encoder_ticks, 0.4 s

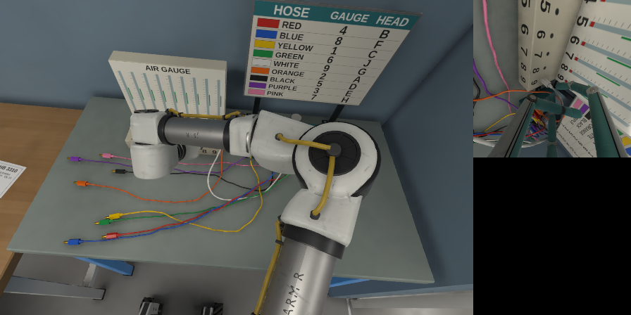R joints 118 23 -116 103 -128 85 -69, 705 -119 90, 74 -34 -58, 53 -24 82, 43, tips 0 53 154, 13 8 199, -13 8 199. Torso joints 261. Base. Camera 236 -191 692, 54 -1 -84, 7 -100 6
3389,2307,731,3225,586,3010,1263,43,0,53,154,13,8,199,-13,8,199,261,0,0,2048

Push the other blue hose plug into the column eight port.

3447,2274,858,3139,857,3123,1214,43,0,54,154,14,8,199,-13,7,199,261,0,0,2048
